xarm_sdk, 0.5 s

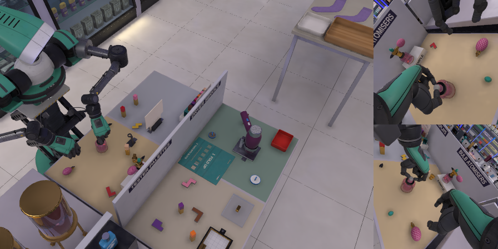R 476 -224 144, -1 0 -100, 83 56 -1, 26, tips 15 18 125, 15 76 125, 6 43 74, -10 41 66, -21 39 59. L 490 -61 79, -9 6 -99, -86 50 11, 5, tips 17 -32 106, 18 -60 108, 7 -45 63, -10 -43 55, -22 -41 51. Base. Camera 1331 -665 1397, -31 55 -78, 84 53 3
right.set_servo_cartesian([476.0, -223.9, 143.8, -179.6, -0.5, 124.3])
right.set_gripper_position(232)
right.move_thumb(15.3, 18.3, 124.5)
right.move_index(15.4, 75.6, 125.5)
right.move_middle(5.9, 43.3, 73.7)
right.move_ring(-10.3, 40.6, 66.2)
right.move_little(-21.4, 39.2, 59.3)
left.set_servo_cartesian([489.6, -60.6, 79.4, 173.5, 0.4, -120.3])
left.set_gripper_position(48)
left.move_thumb(17.3, -32.1, 106.4)
left.move_index(18.3, -60.3, 108.2)
left.move_middle(6.7, -44.7, 62.7)
left.move_ring(-9.9, -43.4, 55.5)
left.move_little(-21.7, -41.4, 50.5)
base.move(0.0, 0.0, 0.0)

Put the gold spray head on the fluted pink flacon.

right.set_servo_cartesian([546.5, -127.9, 137.3, -179.9, -0.4, 131.4])
right.set_gripper_position(247)
right.move_thumb(15.4, 17.0, 124.5)
right.move_index(15.3, 76.6, 125.4)
right.move_middle(5.8, 43.3, 73.8)
right.move_ring(-10.4, 40.3, 65.9)
right.move_little(-21.1, 39.3, 59.3)
left.set_servo_cartesian([486.2, 2.7, 111.0, 175.5, 0.4, -120.2])
left.set_gripper_position(116)
left.move_thumb(17.3, -26.7, 106.6)
left.move_index(17.2, -66.6, 108.1)
left.move_middle(6.8, -42.6, 70.1)
left.move_ring(-9.8, -41.1, 61.4)
left.move_little(-21.3, -39.9, 55.4)
base.move(-0.1, 0.1, 0.0)
